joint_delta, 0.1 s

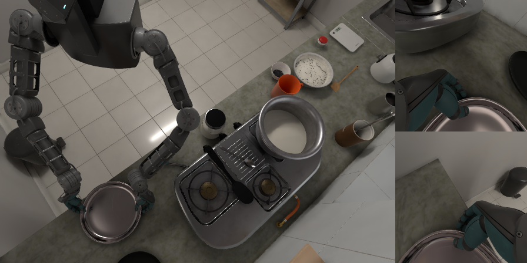R joints 60 9 -84 51 -141 57 -19, 706 -43 30, 53 52 -67, 8 -82 -57, 22, tips 15 27 125, 24 63 126, 6 64 126, -10 40 66. L joints 61 37 -90 74 -138 57 -9, 671 242 28, 62 -41 -67, 8 -82 57, 22, tips 15 -27 125, 24 -64 126, 6 -63 126, -10 -40 66. Torso joints 465. Base. Camera 665 414 1256, -34 5 -94, -11 99 9

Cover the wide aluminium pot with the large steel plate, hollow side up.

R499493499494498499503492t500505500i500495500m500495500r500500499 L498494499497497501504491t500495500i500505500m500505500r500500500 B500500500
